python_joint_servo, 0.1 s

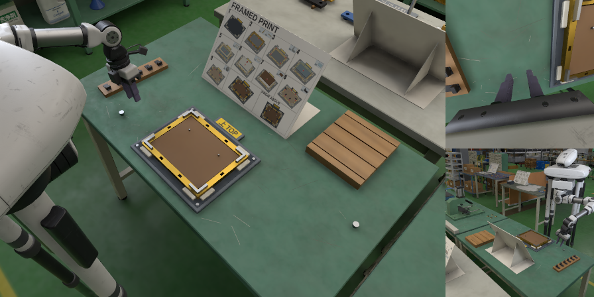R joints -73 99 105 108 73 70 -12, 670 124 79, -7 -22 -97, -29 -93 23, 29. Torso joints 672. Base. Camera -5 -493 931, 56 24 -80, 40 -91 1
arm.servo_j([-1.273, 1.726, 1.834, 1.884, 1.267, 1.222, -0.201])
arm.gripper.move(0.029)
torso.move(0.672)
base.move(0.000, 0.000, 0.000)

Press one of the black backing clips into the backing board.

arm.servo_j([-1.270, 1.727, 1.834, 1.885, 1.268, 1.222, -0.204])
base.move(-0.020, 0.027, 0.063)
